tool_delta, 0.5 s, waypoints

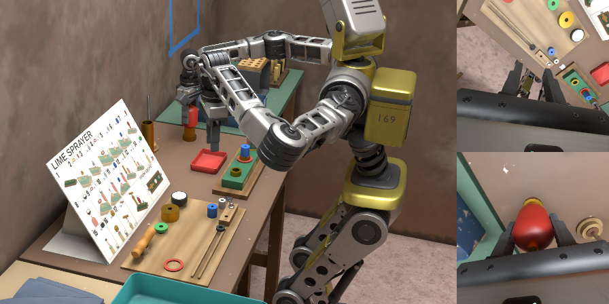R -100 935 2005, 0 100 0, -38 0 -93, 55. L -13 734 1425, 0 100 0, -24 0 97, 36. Base. Camera 1021, 2 47 88, 100 -4 0

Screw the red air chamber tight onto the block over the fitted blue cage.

R516510448500500486489 L500500500500500499500 B500500500
